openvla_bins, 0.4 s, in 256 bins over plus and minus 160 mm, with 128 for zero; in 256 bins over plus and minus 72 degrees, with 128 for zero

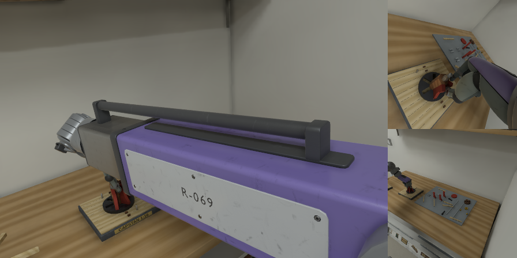R -196 153 757, 7 93 36, 41 -36 84, 2, tips 16 33 122, 15 67 123, 7 32 76, -8 29 68, -18 30 61. Base. Camera 498, -7 -93 -37

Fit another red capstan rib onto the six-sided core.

129 126 127 128 128 128 11 127 128 128 128 125 128 128 130 134 128 129 133 128 129 132 128 128 128
